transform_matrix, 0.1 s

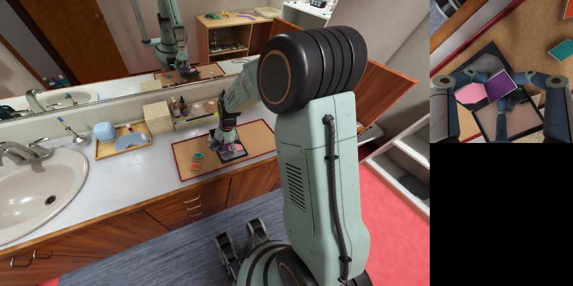R 451 -13 29, 1 5 -100, 91 42 3, 48, tips 0 -33 135, 27 15 135, -28 16 135. Base. Camera 53 183 638, 58 -22 -79, -36 -93 0
matrix: -0.421 0.907 0.009 0.451 0.906 0.420 0.054 -0.013 0.045 0.031 -0.998 0.029; gripper: 0.048; thumb: 0.000 -0.033 0.135; index: 0.027 0.015 0.135; middle: -0.028 0.016 0.135
base: 0.000 0.000 0.000

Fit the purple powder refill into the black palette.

matrix: -0.421 0.907 0.012 0.450 0.906 0.419 0.062 -0.013 0.051 0.037 -0.998 0.028; gripper: 0.045; thumb: 0.000 -0.032 0.135; middle: -0.027 0.013 0.134
